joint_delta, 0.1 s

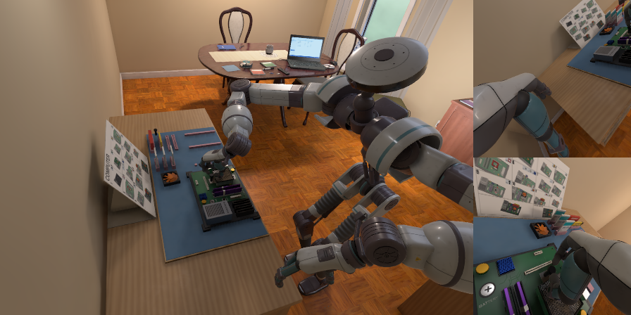R joints 101 49 -86 122 44 -108 120, 652 -214 85, 0 0 -100, 62 -78 -1, 10, tips 19 36 133, 26 79 135, 9 55 81. L joints 56 100 -29 129 86 -49 18, 557 415 237, -1 1 -100, -94 34 1, 119, tips 22 14 152, 30 -130 154, 6 -130 154. Torso joints 428. Base. Camera 919 674 949, -31 -72 -63, -94 33 9

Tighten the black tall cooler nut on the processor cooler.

R500500500500500500500502t503500500i499502500m500500508 B500500500
